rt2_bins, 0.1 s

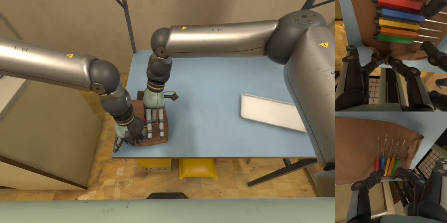R 447 74 56, -31 24 -92, -91 -35 22, 29, tips 0 -24 145, 23 99 132, 0 22 147, -23 101 131. L 369 111 31, -6 -9 -99, 13 -99 8, 0, tips 0 0 143, 23 -84 143, 0 -16 145, -23 -86 142. Base. Camera 128 -2 574, 57 -1 -82, -1 -100 0

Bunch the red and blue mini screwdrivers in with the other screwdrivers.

0 129 127 128 128 128 142 197 128 128 128 128 128 128 128 128 128 128 128 128 127 130 128 120 120 128 255 128 128 128 128 128 128 128 128 128 128 128 128 128 128 128
